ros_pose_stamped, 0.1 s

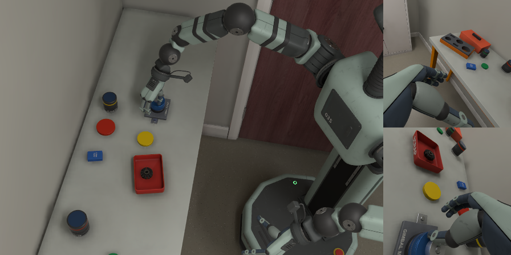R 559 -388 924, -1 0 -100, 90 44 -1, 39, tips 16 14 105, 20 65 105, 5 66 105, -8 34 55. L 504 192 1056, 40 -74 -54, -70 -63 34, 81, tips 13 10 103, 18 -89 104, 3 -89 105, -11 -90 102. Base. Camera 897 516 2233, -27 -49 -83, -91 41 6
right_pose: {position: {x: 0.5591, y: -0.3878, z: 0.9238}, orientation: {x: -0.531, y: -0.847, z: 0.001, w: 0.003}}
right_gripper: {position: 0.0392}
right_thumb: {thumb_x: 0.0163, thumb_y: 0.0137, thumb_z: 0.1046}
right_index: {index_x: 0.0201, index_y: 0.0655, index_z: 0.1051}
right_middle: {middle_x: 0.0049, middle_y: 0.0656, middle_z: 0.1049}
right_ring: {ring_x: -0.0082, ring_y: 0.0337, ring_z: 0.0550}
left_pose: {position: {x: 0.5044, y: 0.1922, z: 1.0560}, orientation: {x: 0.831, y: -0.284, z: 0.351, w: 0.325}}
left_gripper: {position: 0.0806}
left_thumb: {thumb_x: 0.0126, thumb_y: 0.0103, thumb_z: 0.1033}
left_index: {index_x: 0.0178, index_y: -0.0890, index_z: 0.1043}
left_middle: {middle_x: 0.0034, middle_y: -0.0895, middle_z: 0.1053}
left_ring: {ring_x: -0.0106, ring_y: -0.0901, ring_z: 0.1021}
base: {forward: 0.0000, left: 0.0000, turn_left: 0.000}

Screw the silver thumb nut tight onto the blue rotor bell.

right_pose: {position: {x: 0.5708, y: -0.3934, z: 0.9233}, orientation: {x: -0.532, y: -0.847, z: 0.001, w: 0.003}}
right_gripper: {position: 0.0363}
right_thumb: {thumb_x: 0.0127, thumb_y: 0.0170, thumb_z: 0.1039}
right_index: {index_x: 0.0201, index_y: 0.0649, index_z: 0.1050}
right_middle: {middle_x: 0.0049, middle_y: 0.0657, middle_z: 0.1049}
right_ring: {ring_x: -0.0082, ring_y: 0.0337, ring_z: 0.0551}
left_pose: {position: {x: 0.5044, y: 0.1918, z: 1.0560}, orientation: {x: 0.831, y: -0.284, z: 0.351, w: 0.325}}
base: {forward: 0.0002, left: -0.0001, turn_left: 0.000}
